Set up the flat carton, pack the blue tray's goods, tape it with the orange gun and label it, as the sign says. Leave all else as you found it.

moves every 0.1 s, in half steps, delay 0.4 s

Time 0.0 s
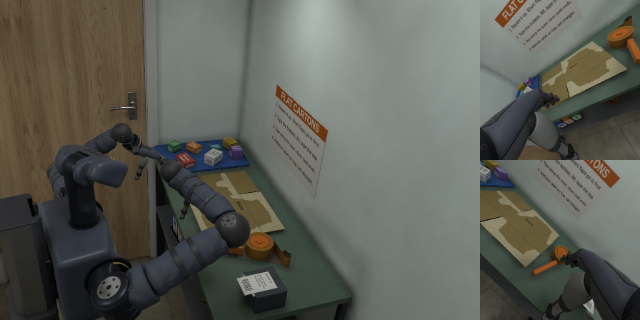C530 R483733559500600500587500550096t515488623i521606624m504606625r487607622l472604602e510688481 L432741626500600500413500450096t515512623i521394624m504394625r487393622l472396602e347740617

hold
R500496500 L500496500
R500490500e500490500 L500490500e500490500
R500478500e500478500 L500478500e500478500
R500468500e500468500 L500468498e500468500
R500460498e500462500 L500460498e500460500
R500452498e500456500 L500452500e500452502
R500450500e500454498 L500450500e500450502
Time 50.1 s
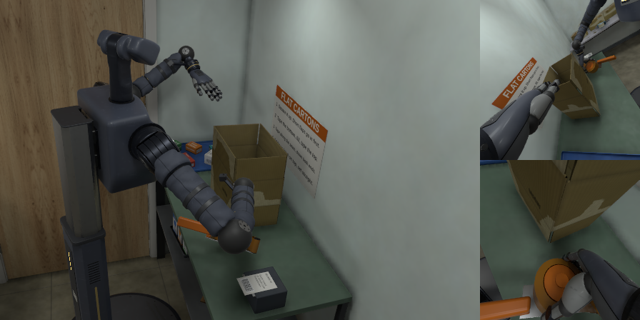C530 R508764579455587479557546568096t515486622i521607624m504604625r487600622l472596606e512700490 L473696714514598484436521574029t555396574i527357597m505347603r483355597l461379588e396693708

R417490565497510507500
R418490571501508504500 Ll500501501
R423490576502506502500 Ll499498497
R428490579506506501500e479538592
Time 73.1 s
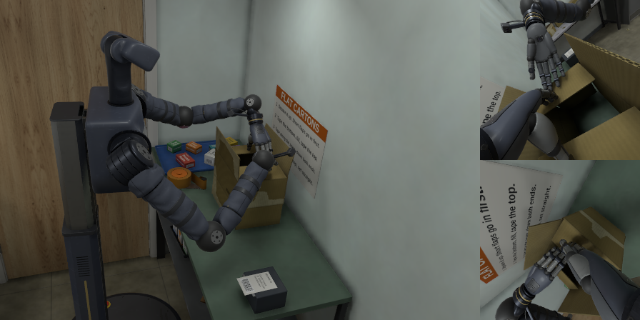C530 R536703625482486597528594518029t555604574i527643597m513652603r485642601l460623585e496724518 L534727650501600500465500594096t515522618i521388621m504386621r488387618l472390599e457706690

R477464488488488470500m501498503r502499502 Lt500493502i500501500
R473464487488488468500m505497505r503498504 Lt500496501i500499500m499502501
R472470491486488468500m507496505r503498503 L500506500500500500500t500498501
R473478495486490468500
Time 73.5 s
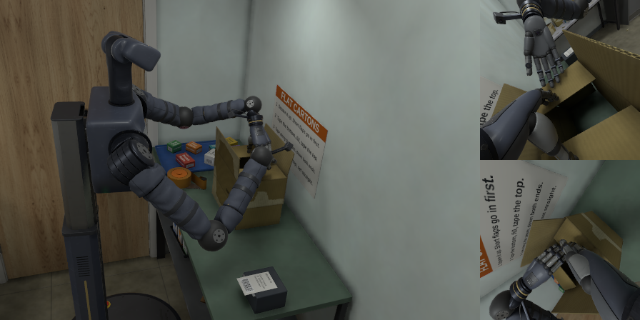C530 R533702625475495597537592514031t555604574i527643597m501657597r480647594l460623585e498722516 L534730650500600500465500594096t515515621i521392622m505386621r488387618l472390598e457707689

R473486495486488468500 Lt499501500i500499500
R471494496486488468500 Lt499502499i500499499
R467500496486488468500 Lt499503499i500498499
R465504499486488468500 Lt499503499m500499501
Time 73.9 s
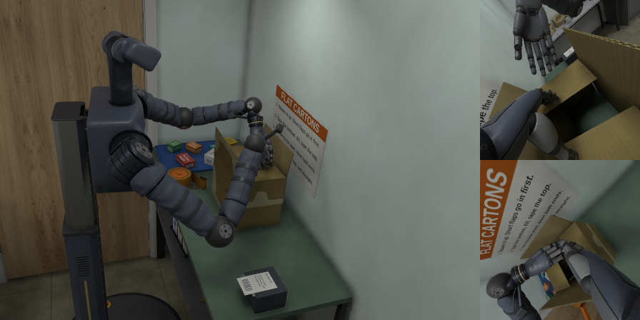C530 R527695622468511594557582510030t555604574i527643597m503654601r481645597l460623585e503716514 L534730650500600500465500594096t516512622i521392622m504389621r488387618l472390598e456708689

R467506498486488468500 Lt499503499
R467506498486490468500 Lt499503499
R465504499486490468500 Lt499503499i500499500
R465506499486488468500
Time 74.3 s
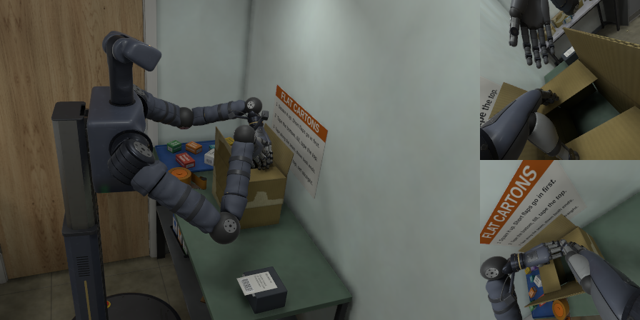C530 R520694621465529589574566507029t555604574i527643597m504653602r482645597l460623585e506711513 L534731650500600499465501594096t516513622i521391622m504389622r488387618l472390598e457708689

R465506499486488468500
R465506499486488468500
R463504499486488468500e514476509
R464506501486488468500e515474513
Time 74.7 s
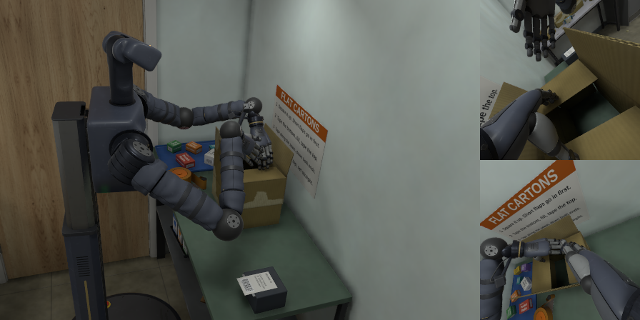C530 R513695620468547582588547507029t555604574i527643597m504653602r482645597l460623585e508708513 L534731650500600499465501594096t516515621i521389621m505389623r488387618l472390598e456708689

R466508503486488468500 Lt499502499
R466508505486488468500
R469510506486488468500
R471514510486490468500
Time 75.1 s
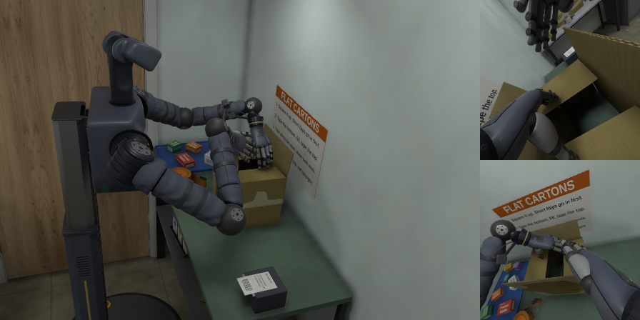C530 R505697620474562574596526512029t555604574i527643597m504653602r482645597l460623585e510704515 L534731650500600499465501594096t516516621i521389621m505389623r488387618l472390598e456708689

R476518515486490468500
R480522520486488468500
R484524523486488468500
R487528527486488468500
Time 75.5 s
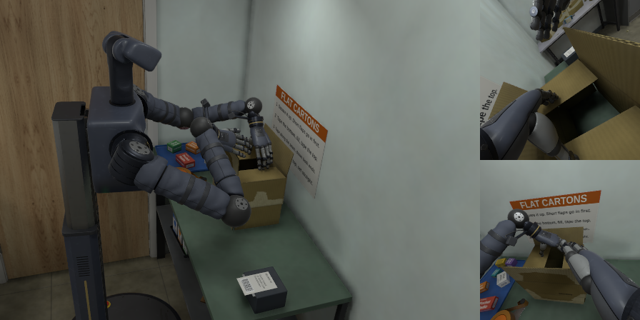C530 R498699620485575565598504519029t555604574i527643597m504653602r482645597l460623585e513699520 L534731650500600499465501594096t515517620i521389621m505389623r488387618l472390598e456708689

R487530529486488468500e504478540
R488530531486490468500
R490530531485490466500
R488530531486488468500
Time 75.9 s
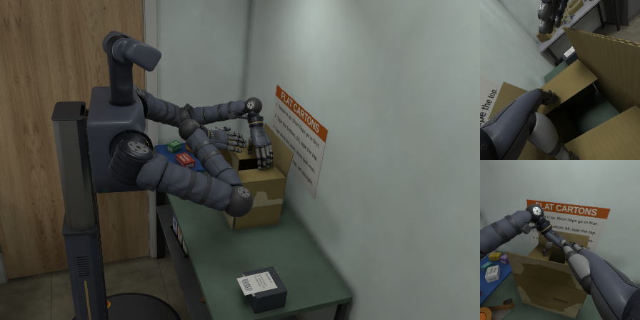C530 R494704623500583556595482527029t555604574i527643597m504653602r482645597l460623585e514696527 L534731650500600499465501594096t515517620i521389621m505389623r488387618l472390598e456708689

R490530531486488468500
R490532531486488468500
R488532531486490468500
R488532533486490468500e488502543
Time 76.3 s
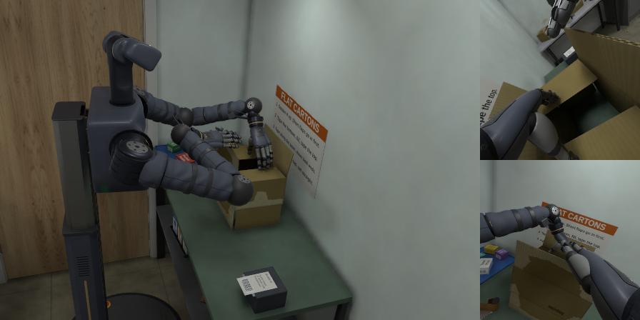C530 R492710630517587547585463538029t555604574i527643597m504653602r482645597l460623585e514692537 L534731650500600499465501594096t515517620i521389621m505389623r488387618l472390598e456708689

R490524524489490476500e485516527
R496512511
L500506502
R502500500502500500500
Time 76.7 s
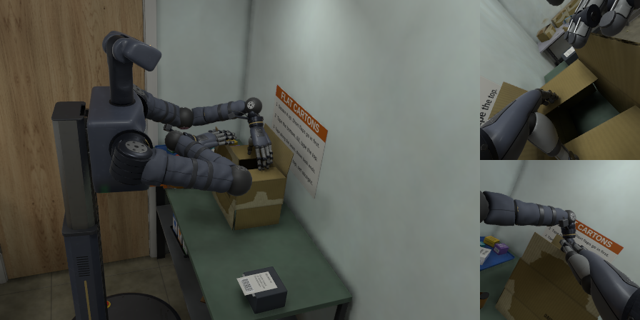C530 R490717636534585539570449549029t555604574i527643597m504653602r482645597l460623585e513690547 L534731650500600499465501594096t515517620i521389621m505389623r488387618l472390598e456708689

hold
hold
R498512498
R495522497e493528493
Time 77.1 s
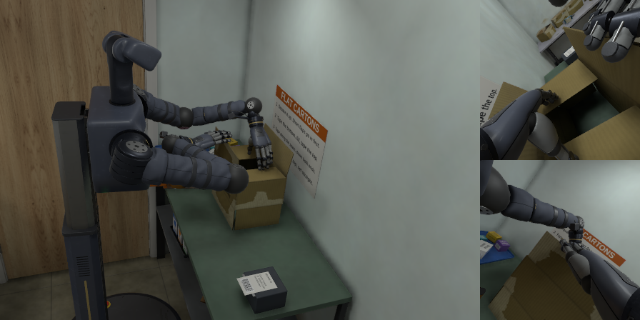C530 R489720639542583537562444555029t555604574i527643597m504653602r482645597l460623585e511692550 L534731650500600499465501594096t515517620i521389621m505389623r488387618l472390598e456708689

R496528499e488538492
R500528500e490534490
R509524502e493526487
R522522506m500501500r500499502l500496505e495524483
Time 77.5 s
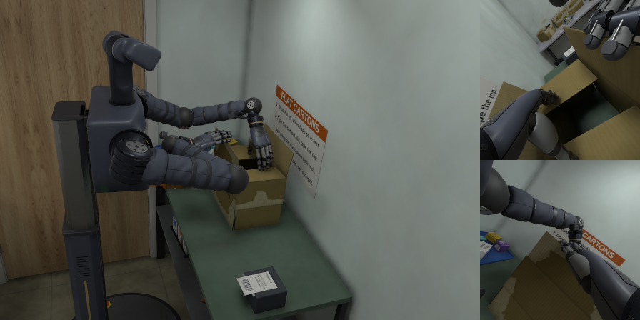C530 R489721639542583537562444554029t555604574i527643597m504653602r482645597l460623585e511692550 L534731650500600499465501594096t515517620i521389621m505389623r488387618l472390598e456708689

R535522512r500499502l500494507e496524478
R546524516i500495506m500499502e500516478
R551530519r501497504
R555536520i501494507m501496504l500493509 L503502506
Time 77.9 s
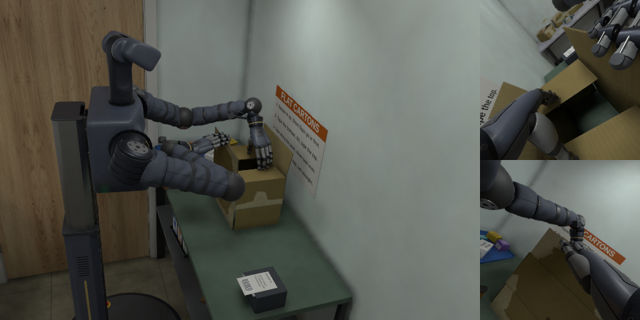C530 R488724639544581538561442554031t555604574i526647592m504654601r482646595l460627580e509699548 L534731650500600499465501594096t515517620i521389621m505389623r488387618l472390598e456708689

R552546518i501493508m501496504r501496505l500492509 L503482506
R546548516i501493508l500492509 L503464504
R528534509i501493507e502500491 L503470504
R511516502i501494506m500501499r500499501l501494506 L500488502i500499499m499500499
